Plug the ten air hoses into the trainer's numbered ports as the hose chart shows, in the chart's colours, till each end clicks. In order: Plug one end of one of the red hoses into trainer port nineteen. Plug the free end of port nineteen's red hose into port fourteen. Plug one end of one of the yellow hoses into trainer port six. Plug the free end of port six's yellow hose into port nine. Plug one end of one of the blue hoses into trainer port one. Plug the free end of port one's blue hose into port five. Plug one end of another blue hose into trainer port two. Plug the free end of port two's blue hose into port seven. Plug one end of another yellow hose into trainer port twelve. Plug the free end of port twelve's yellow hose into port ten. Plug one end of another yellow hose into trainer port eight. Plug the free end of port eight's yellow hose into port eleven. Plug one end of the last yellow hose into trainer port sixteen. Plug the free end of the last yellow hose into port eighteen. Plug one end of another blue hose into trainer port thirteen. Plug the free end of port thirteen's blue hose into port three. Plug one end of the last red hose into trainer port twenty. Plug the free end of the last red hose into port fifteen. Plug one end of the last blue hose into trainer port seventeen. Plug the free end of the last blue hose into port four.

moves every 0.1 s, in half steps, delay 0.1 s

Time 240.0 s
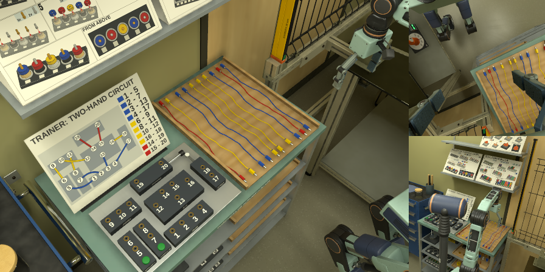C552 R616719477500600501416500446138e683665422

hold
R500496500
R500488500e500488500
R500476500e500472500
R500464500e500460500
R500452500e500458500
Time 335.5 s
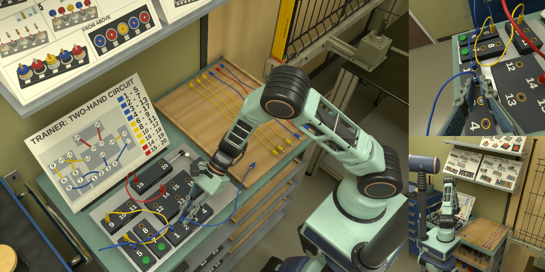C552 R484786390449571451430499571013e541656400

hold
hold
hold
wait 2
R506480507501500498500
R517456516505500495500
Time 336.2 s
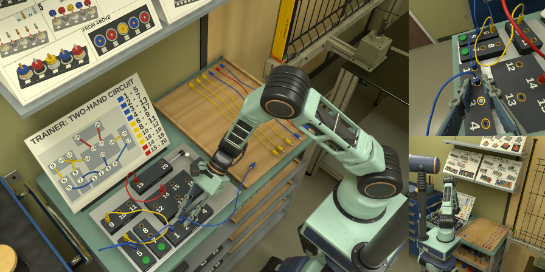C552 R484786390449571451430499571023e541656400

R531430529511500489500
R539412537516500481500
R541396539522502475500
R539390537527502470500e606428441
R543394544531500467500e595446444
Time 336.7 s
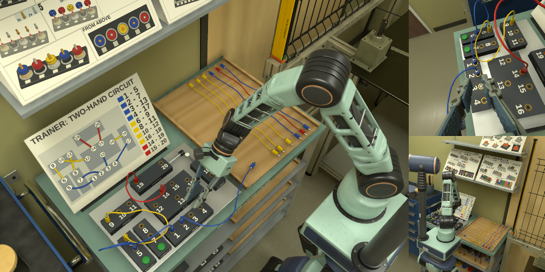C552 R492767398459582460430500572023e560638393

R554414554532500465500
R570458575534502464500
R585502587532502465500
R593524591531502467500
R595530591529502468500
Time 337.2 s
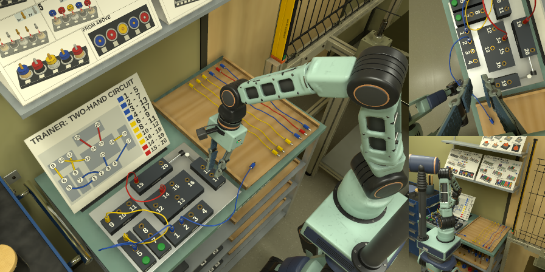C552 R509750415486598487431500573023e577629384

R595538591531502467500
R587548585532502465500
R573572572532502465500e409550462
R557596557531502467500e382574453
R542602543529500469500e380590455
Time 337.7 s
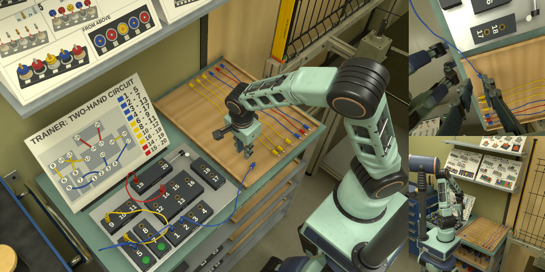C552 R533763437515598513433500574023e565635380

R536596534526500474500e392596459
R525572524520500482500e421580469
R519550516513500488500e449560478
R510526508507500494500
hold
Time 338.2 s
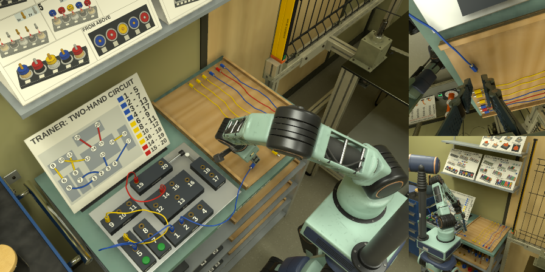C552 R540783445534589531433500574023e541656371

hold
hold
hold
R499506498503492497500
R499512496505484495500
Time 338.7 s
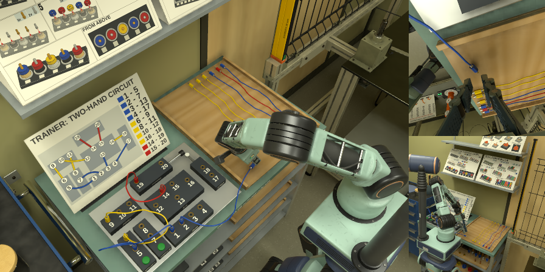C552 R541785446536588533433499574023e540657371

R498516492508476492500
R498520494510472491500
R498522494510474491500
R501524496507480494500
R501528498503488497500
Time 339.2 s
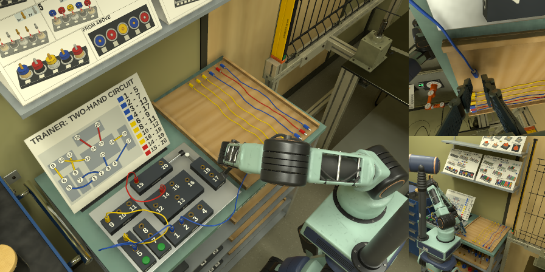C552 R541790444533582547418500557023e538664360

R499528498502494499500
R498518501
R498506501500500500500
R500500500
R500500500500500500477
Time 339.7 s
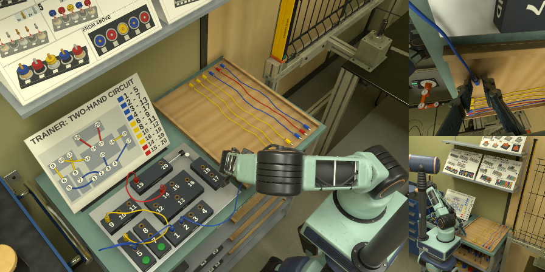C552 R541795444532581550416500554023e535670358

hold
R502500499
hold
hold
hold
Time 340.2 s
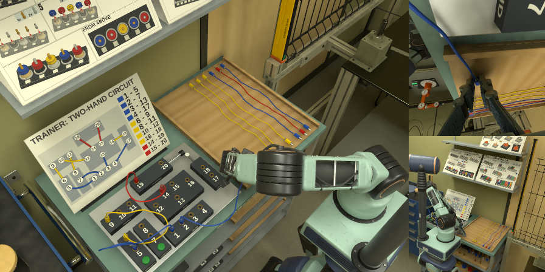C552 R541795444532581550416500554013e536669358

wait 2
R497476497
R492450492498500501500
R483424484493502506500
R475406478486504510500
R463396470477504516500
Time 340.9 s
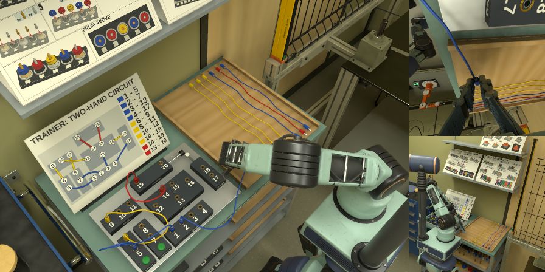C552 R538783441529583547416499554013e542660357

R450398461473504522500
R435410449467506525500
R421428438465508526500
R407448430464506528500
R401466423464506528500
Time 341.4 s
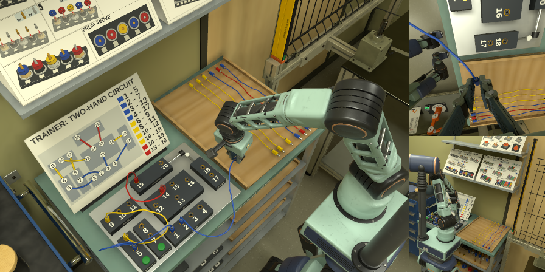C552 R524760430513596524419497559013e566636370

R398474422464506528500
R398476420464506528500
R398476420466506528500
R397476418467506530500
R397476418465506530500
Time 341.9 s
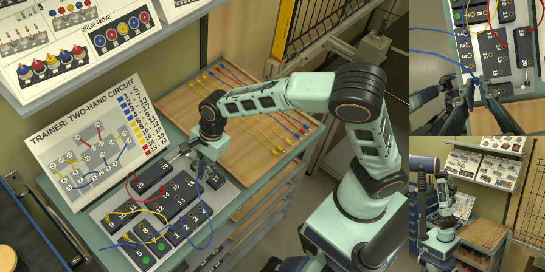C552 R498752409489599493423496564013e568633378

R400480421465506530500
R401504423463506531500
R406534426461506533500e443534528
R422568440465506530500
R440594452468506527500
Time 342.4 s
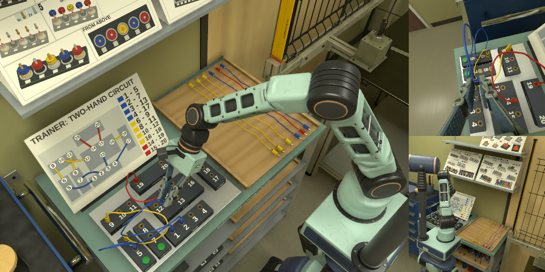C552 R469753386461583461428498569013e560638384

R456602468477506521500
R471596483487504514500
R484576488
R492554494499502502500e468538502
R498528499
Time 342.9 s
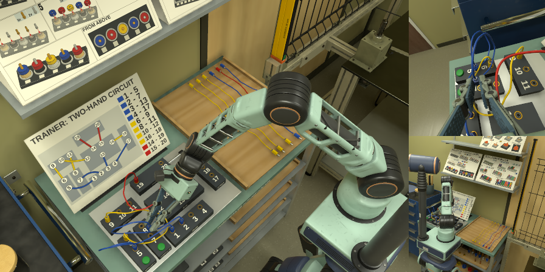C552 R460777379450571451429499571013e542654393

hold
hold
hold
hold
hold
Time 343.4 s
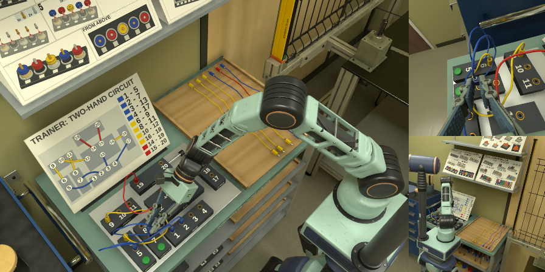C552 R460779379449571451430499571013e540656393

hold
R500504500502498499500
R499508498504494501500
R499510498504494501500
R500512500
R500512500
R500510500
